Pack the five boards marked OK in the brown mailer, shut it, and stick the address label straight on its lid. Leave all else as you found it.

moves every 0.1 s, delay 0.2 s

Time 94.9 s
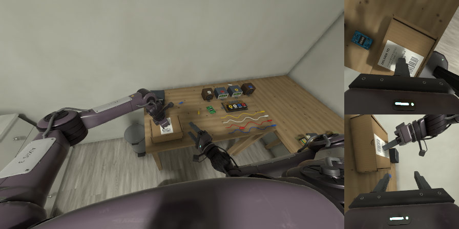C554 R524639330448516584496401517070e616581276 L491663348522597514552500415000e421576292 E490553

L503491481
L505497470
L503505475
L502510487
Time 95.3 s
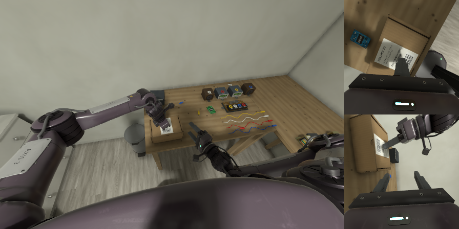C554 R524639330448516584497402517070e617581275 L492660342522597514552500415000e419575291 E490553

L500509495
L500504498
hold
L499497499
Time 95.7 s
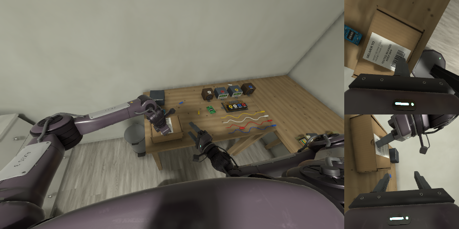C554 R524639330448516584497402517070e617581276 L493663337522597513552500415000e417578289 E490553

L498486500
L495474501500500500540
L484468500500500500540
L472467499500500500540
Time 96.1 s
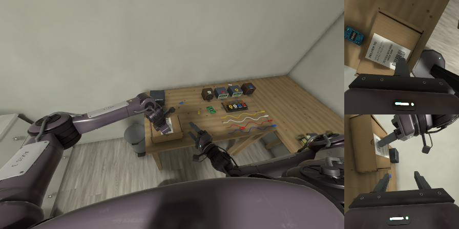C554 R524639330448516584497402517070e616581276 L493661337522597514552500415000e416577289 E490553

L463470498500500500540e472481491
L458474497500500500540
L458476497500500500540
L459476497499501500540
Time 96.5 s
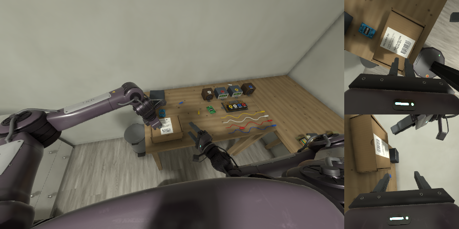C554 R524639330448516584497402517070e617581276 L479646338522597514552500415023e406570287 E490553

L464479497e478480486
L471483498500500500500e482479488
L483490499
hold
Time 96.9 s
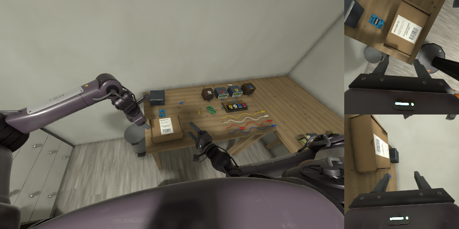C554 R524639330448516584497402517070e617581276 L463636337522597513552500414070e394563279 E490553

hold
hold
hold
hold
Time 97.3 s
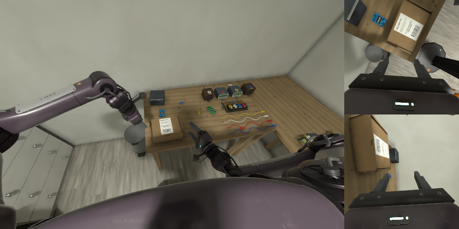C554 R524639330448516584497402517070e617581276 L460635337522597513552500414070e392560277 E490553

R499499498
hold
R499500499
hold
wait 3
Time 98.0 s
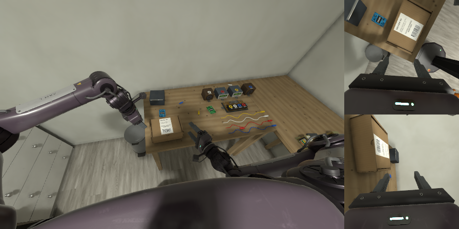C554 R524639330448516584497402517070e617581276 L460635337522597513552500414070e392560277 E490553

hold
hold
hold
hold
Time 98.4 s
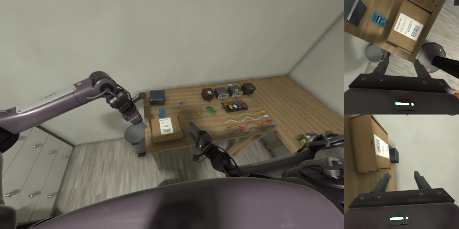C554 R524639330448516584497402517070e617581276 L460635337522597513552500414070e392560277 E490553

hold
hold
hold
hold
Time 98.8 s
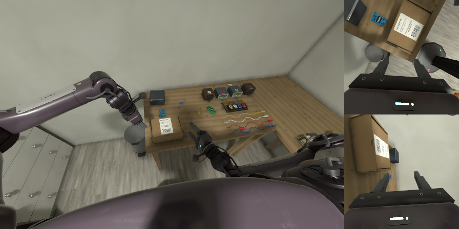C554 R524639330448516584497402517070e617581276 L460635337522597513552500414070e392560277 E490553

done
